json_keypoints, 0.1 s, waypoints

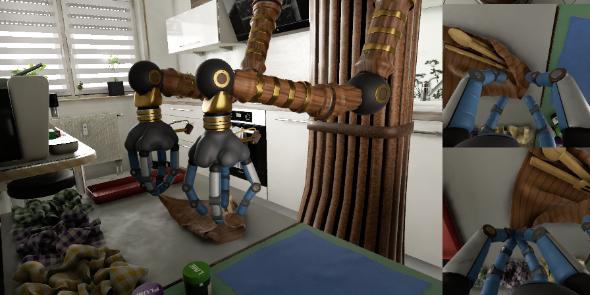R 705 -75 833, 0 0 -100, 71 70 0, 7, tips 0 -14 177, 7 -1 174, 0 13 175, -10 1 175. L 639 117 821, 0 0 -100, -70 71 0, 64, tips 0 42 179, 42 0 179, 0 -42 179, -42 0 179. Base. Camera 1007 630 1100, -58 -79 -22, -80 60 -5
{"right": {"points": [705.0, -75.1, 952.7, 695.6, -84.4, 832.7, 714.8, -65.4, 832.8], "thumb": [0.0, -14.1, 176.8], "index": [6.9, -1.5, 174.0], "middle": [0.5, 12.5, 175.4], "ring": [-9.8, 1.5, 175.4]}, "left": {"points": [638.7, 117.4, 940.6, 609.4, 147.1, 820.5, 668.6, 87.4, 820.7], "thumb": [0.0, 41.8, 179.0], "index": [41.9, -0.2, 178.7], "middle": [0.0, -41.9, 179.0], "ring": [-41.6, -0.1, 178.7]}, "base": [0.0, 0.0, 0.000]}

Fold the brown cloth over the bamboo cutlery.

{"right": {"points": [703.3, -74.6, 952.9, 698.0, -81.8, 832.8, 712.3, -67.7, 833.0], "thumb": [0.0, -6.3, 172.6], "index": [-1.7, -0.3, 168.7], "middle": [0.0, 1.2, 168.8], "ring": [1.6, 0.3, 168.7]}, "left": {"points": [637.4, 118.4, 939.8, 609.1, 148.1, 819.5, 668.2, 88.5, 820.2], "thumb": [0.0, 41.5, 179.0], "index": [42.2, -0.2, 178.7], "middle": [0.0, -42.2, 179.0], "ring": [-42.3, -0.1, 178.7]}, "base": [0.2, 0.1, 0.000]}
